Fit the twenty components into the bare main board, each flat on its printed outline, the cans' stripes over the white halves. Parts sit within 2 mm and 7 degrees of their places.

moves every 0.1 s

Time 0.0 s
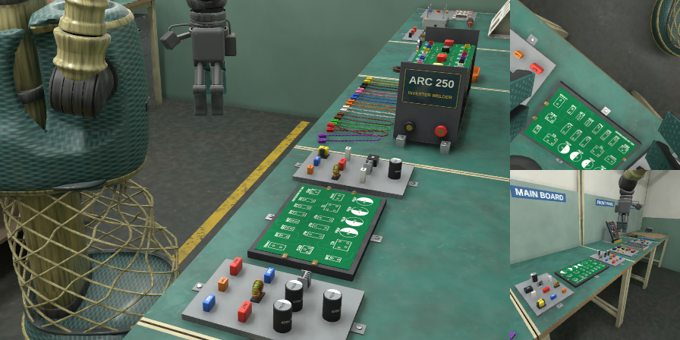C526 R479591510501600500499500600112e418487603

hold
B502500496
B506500485
B511500471
R499500499 B516499457
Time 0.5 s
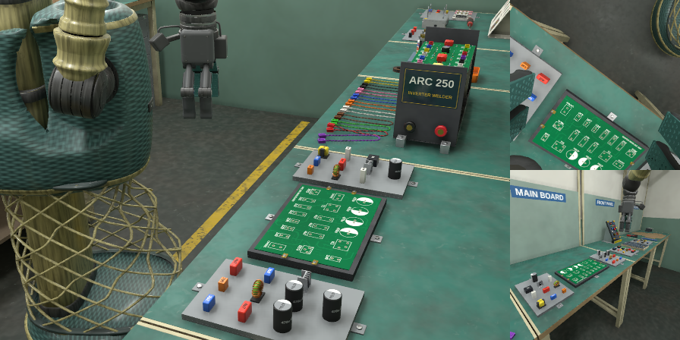C526 R474591504501600500505500600112e418487601

B521499445
R499500499 B524499437
B527498431
R499500500 B528498427
B528498427
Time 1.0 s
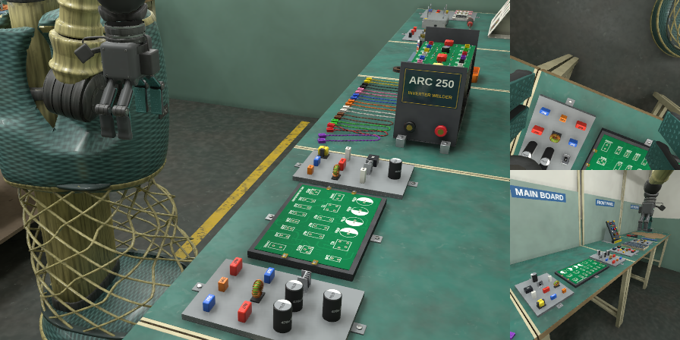C526 R445591481501600500530500595112e415487590

B527498431
B525498436
B521499446
B517499457
R501499501 B512499470
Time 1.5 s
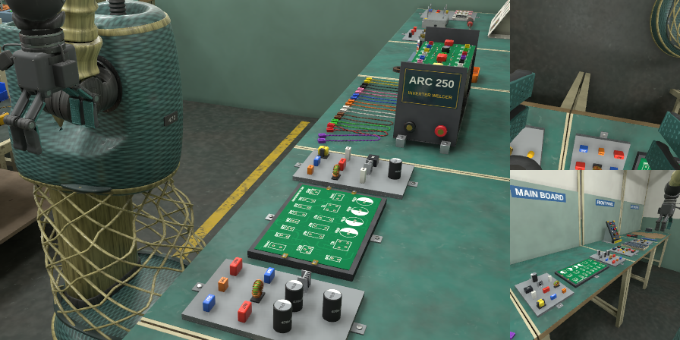C526 R418591469501600500549500587112e411487580

R502499501 B506500484
R502500501
R501499502
hold
hold
hold
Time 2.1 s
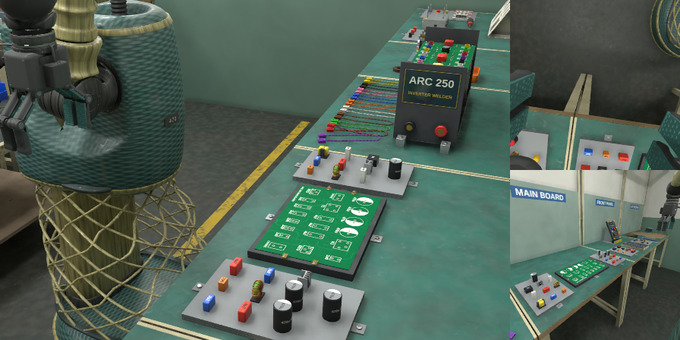C526 R417591468501600500550500586112e411487579

hold
R502500500500501500500
R504501498500503500500e501500497
R507503496500504501500e500501494
R509504495500505501500e501501492
R511505494500507501500e502502491
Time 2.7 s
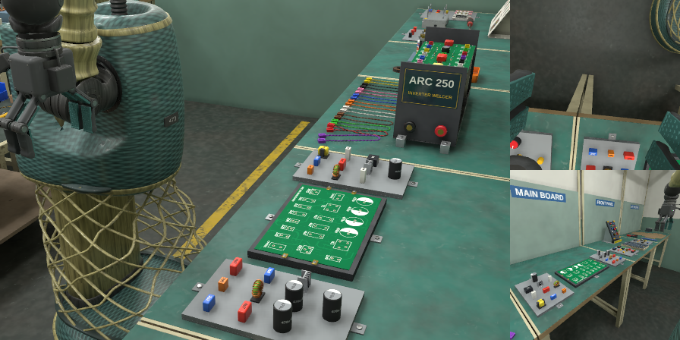C526 R419592467500600500555500583112e411487577

R514506493500509502500e502502489
R516507492500510502500e502503487
R518509491500511501500e502503485
R521510490500513501500e503504483
R523510490500514502500e503504482
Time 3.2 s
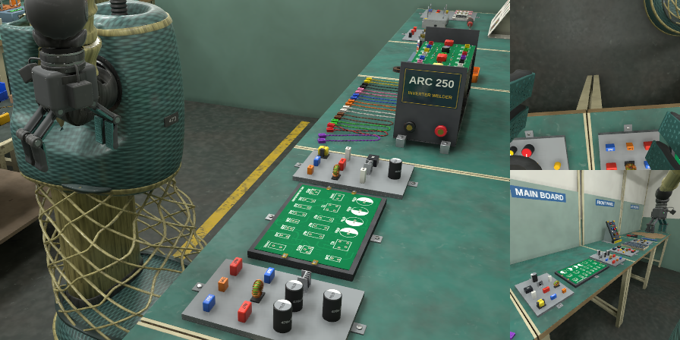C526 R428597462497600501571502570112e413489570

R525511490499515502500e502505481
R527513490499516501500e502505481
R528513490499516501500e503506480
R528513490499517500500e502506479
R529513490498518500500e502506479
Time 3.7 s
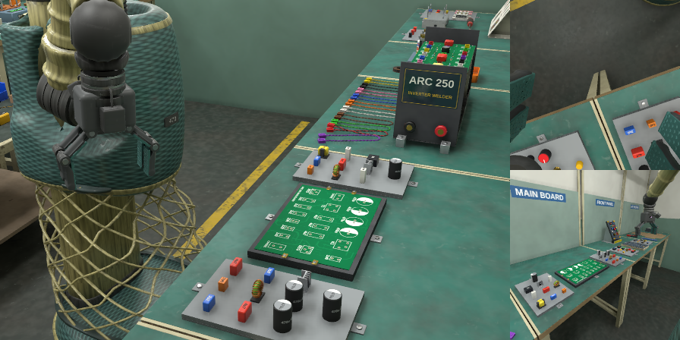C526 R443604457494600501589505546112e416492559

R530514491498518500500e502507479
R531514492498518500500e502508479
R530513493498518499500e501508479
R530512493498518499500e501508480
R529512494499517499500e501508480
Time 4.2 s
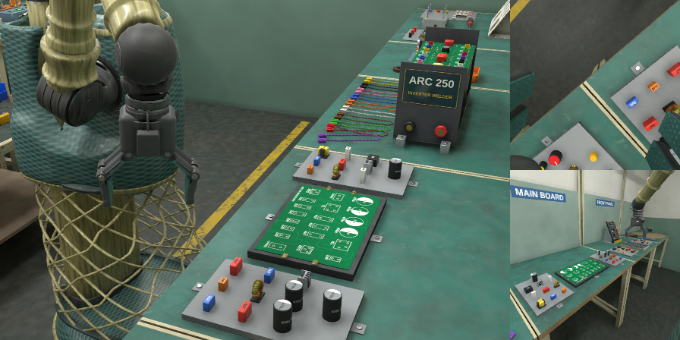C526 R458610452494600500598506516112e418496548

R529512495499517498500e501508481
R527510496499516498500e500508483
R524509497499515498500e500508484
R523508497499514498500e499507485
R521507497499513498500e499506486
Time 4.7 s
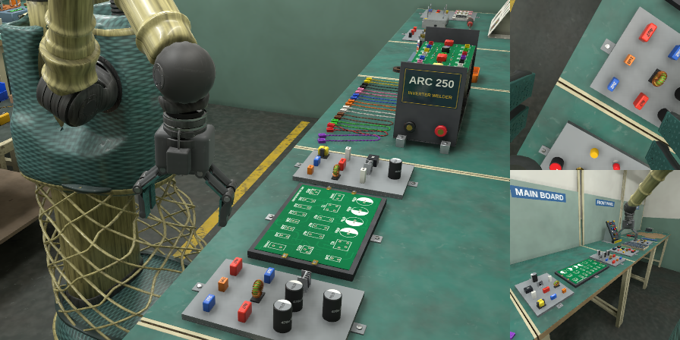C526 R472616450496600501599504486112e419501538

R518507498499512498500e499506488
R516506498499511498500e499506489
R514504498499509498500e499505491
R511502499500507498500e500503493
R508502500500505499500e500503495
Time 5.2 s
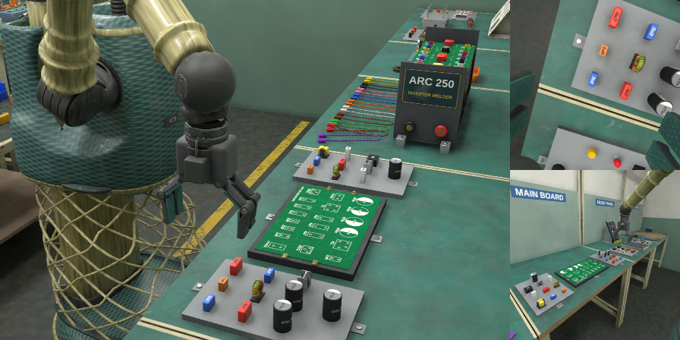C526 R482620448499600500594501465112e419504533

R505501501500503499500e499502496
R503501501e499501498
Re499500499
hold
hold
R500503500500500500460
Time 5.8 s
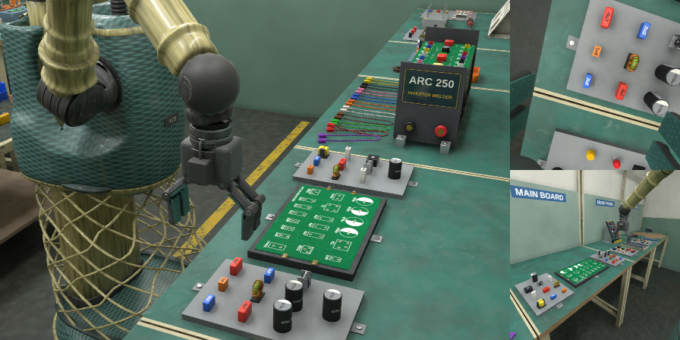C526 R483620449500600500593500462112e419504532

R500507500500500500460
R500515500500500501460
R500522500500500501460
R500525501500500500460
R499524501500500500463
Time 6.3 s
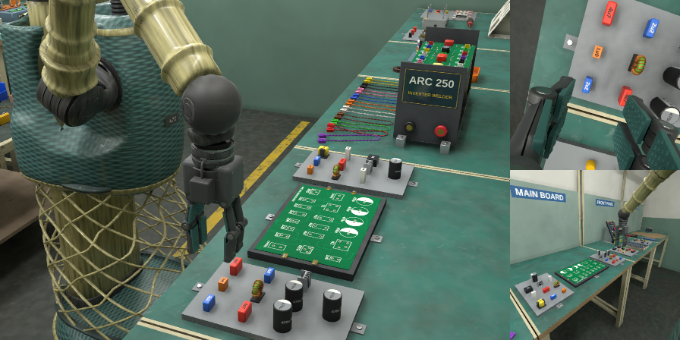C526 R484628448499600500593501462051e422507529

R499518501
R501510500
R501504501
hold
hold
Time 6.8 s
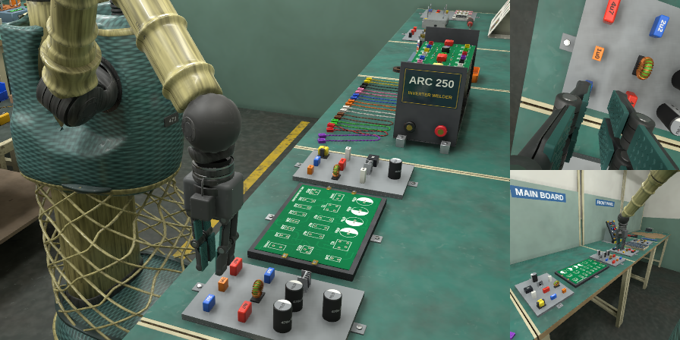C526 R483635448499600500593501462021e424509527

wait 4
R500499501
hold
hold
hold
R497503500
R494507499499501499500
R492514499e494503493
R492519499
